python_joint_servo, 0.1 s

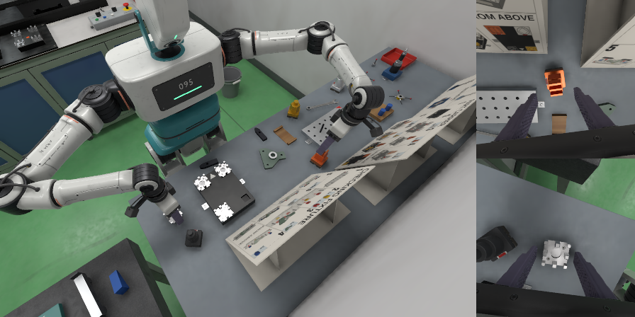R joints 84 63 -94 131 -98 85 -32, 338 -239 853, 0 0 -100, -98 -18 0, 73. L joints 103 51 -104 78 -76 96 -145, 489 352 936, -17 -2 -99, 15 -99 0, 73. Torso joints 332. Base. Camera 720 -208 1630, -46 31 -83, 59 80 -2
right.servo_j([1.472, 1.098, -1.633, 2.280, -1.706, 1.488, -0.564])
right.gripper.move(0.073)
left.servo_j([1.795, 0.897, -1.813, 1.365, -1.324, 1.679, -2.535])
left.gripper.move(0.073)
torso.move(0.332)
base.move(0.000, 0.000, 0.000)

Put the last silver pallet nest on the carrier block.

right.servo_j([1.456, 1.095, -1.641, 2.278, -1.726, 1.475, -0.562])
right.gripper.move(0.040)
